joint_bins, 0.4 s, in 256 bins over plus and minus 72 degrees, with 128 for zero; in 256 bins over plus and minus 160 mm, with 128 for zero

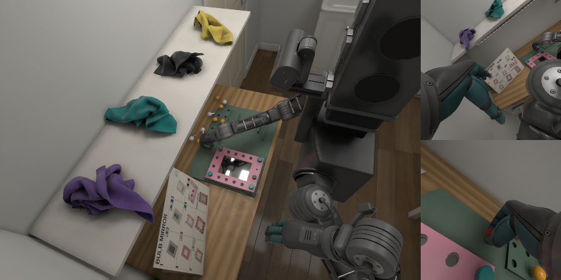R joints 21 19 -43 91 0 -62 44, 565 -84 41, 8 2 -100, 100 6 8, 8, tips 15 29 124, 16 60 126, 6 44 66, -10 41 59. L joints 112 134 -24 138 142 -114 23, 71 374 574, 0 0 -100, -100 0 0, 96, tips 15 12 123, 21 -106 124, 4 -106 125, -13 -107 122. Torso joints 660. Base. Camera 159 537 1250, 28 -47 -84, -93 -36 -11

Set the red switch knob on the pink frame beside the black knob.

138 113 108 110 90 101 123 0 128 128 128 128 128 128 128 128 127 128 129 127 128 128 128 128 128 128 128 255 128 128 128 128 128 128 128 128 128 128 128 128 128 128 128 128
